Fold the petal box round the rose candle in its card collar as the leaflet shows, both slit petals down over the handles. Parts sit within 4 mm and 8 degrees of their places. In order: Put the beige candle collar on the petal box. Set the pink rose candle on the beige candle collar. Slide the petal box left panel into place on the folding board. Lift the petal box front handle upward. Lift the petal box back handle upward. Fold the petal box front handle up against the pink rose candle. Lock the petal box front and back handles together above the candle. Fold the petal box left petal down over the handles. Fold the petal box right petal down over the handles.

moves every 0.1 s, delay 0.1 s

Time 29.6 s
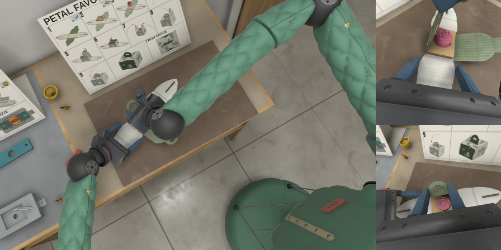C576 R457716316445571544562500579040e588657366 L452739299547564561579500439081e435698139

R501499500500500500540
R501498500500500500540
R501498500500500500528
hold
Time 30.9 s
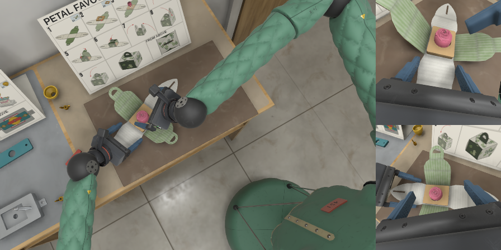C576 R467719315433570525534499594110e604660376 L452739299547564561579500439081e435698139

R526503499500480500500
R526503499500480500500
R526503499501480500500
R525503499501480501500e531504509
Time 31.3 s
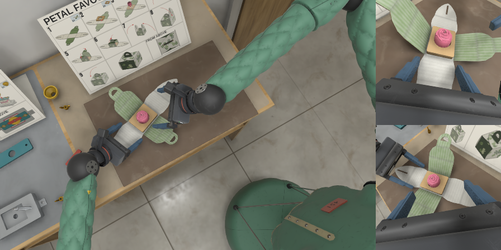C576 R477721315428569506507498600110e619663382 L452739299547564561579500439081e435698139

R525504498501480501500e529502507
R523508498501480501500e525504506
R520514497502480501500e518509505
R512525496503481502500e509514505
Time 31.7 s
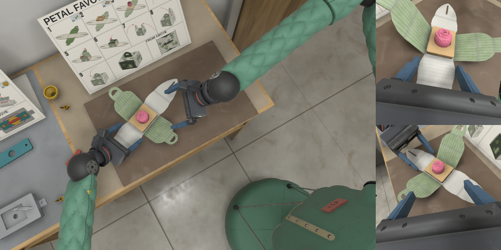C576 R487723314428568487478496598110e633663386 L452739299547564561579500439081e435698139

R503530493504483504500e497517503
R490523485504488504500
R480508481501494502500
R477492490495498496500
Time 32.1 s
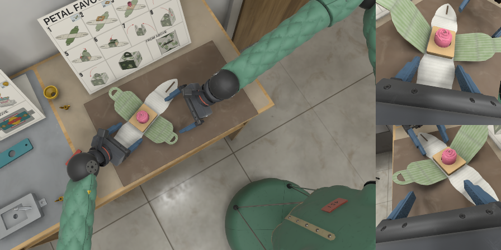C576 R488733311430566474457489590110e633668387 L452739299547564561579500439081e435698139

R478481504489500491500
R480477513486500488500
R480481515485500487500
R478486518485500486500
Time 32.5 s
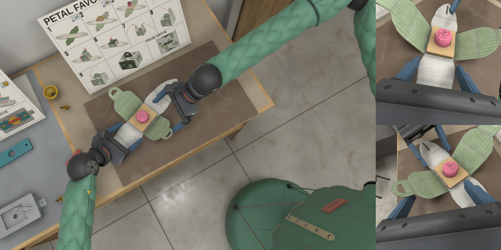C576 R478729311437569465455505589110e625666385 L452739299547563561579500439081e435698139

R475491520485500486500
R473496521486500487500
R472498520488498489500
R476500514490494493500
